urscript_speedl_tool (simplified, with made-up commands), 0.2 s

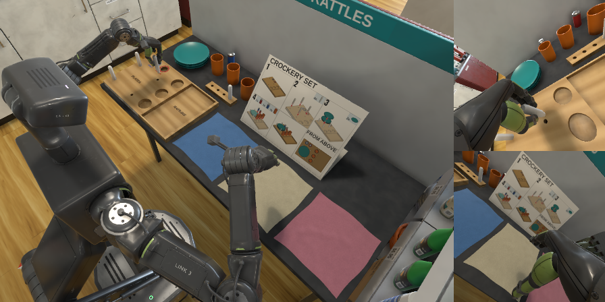R 83 752 447, -1 100 -1, 65 1 76, 96, tips 15 -12 123, 21 106 124, 4 106 125, -13 107 122, -28 104 102. L -313 815 1050, 1 100 0, -66 0 -75, 9, tips 15 -28 124, 24 -54 126, 6 -51 125, -10 -43 56, -22 -42 51. Base. Camera 1753, 0 82 57, 100 0 0

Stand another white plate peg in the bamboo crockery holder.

right: speedl(in_tool([0.002, -0.002, -0.001, 0.00, 0.00, 0.00]), a=5)
right: rq_move(0)
right: set_thumb([0.000, 0.000, 0.000])
right: set_index([0.000, 0.000, 0.000])
right: set_middle([0.000, 0.000, 0.000])
right: set_ring([0.000, 0.000, 0.000])
right: set_little([0.000, 0.000, 0.000])
left: speedl(in_tool([-0.066, 0.033, 0.091, 0.00, 0.00, 0.00]), a=5)
left: rq_move(255)
left: set_thumb([0.000, 0.000, 0.000])
left: set_index([0.000, 0.000, 0.000])
left: set_middle([0.000, 0.000, 0.000])
left: set_ring([0.000, 0.000, 0.000])
left: set_little([0.000, 0.000, 0.000])
set_base([0.000, 0.000, 0.00])
